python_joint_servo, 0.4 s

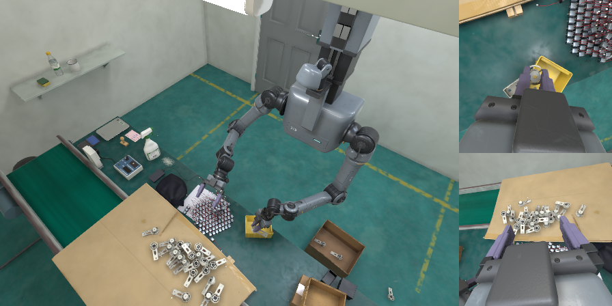R joints 12 32 -17 113 -20 -55 49, 610 -232 350, 85 8 -52, 10 -100 0, 94. L joints 13 5 -29 91 -39 -71 36, 491 6 147, 34 -22 -91, -56 -83 0, 23. Torso joints 553. Base. Camera 1041 260 1502, -50 -40 -77, -63 78 0
right.servo_j([0.205, 0.553, -0.300, 1.980, -0.343, -0.959, 0.851])
right.gripper.move(0.094)
left.servo_j([0.219, 0.083, -0.505, 1.585, -0.682, -1.245, 0.631])
left.gripper.move(0.023)
torso.move(0.553)
base.move(0.000, 0.000, 0.000)

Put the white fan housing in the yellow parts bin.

right.servo_j([0.205, 0.553, -0.301, 1.980, -0.341, -0.959, 0.851])
left.servo_j([0.224, 0.169, -0.775, 1.663, -0.335, -1.319, 0.836])
left.gripper.move(0.000)
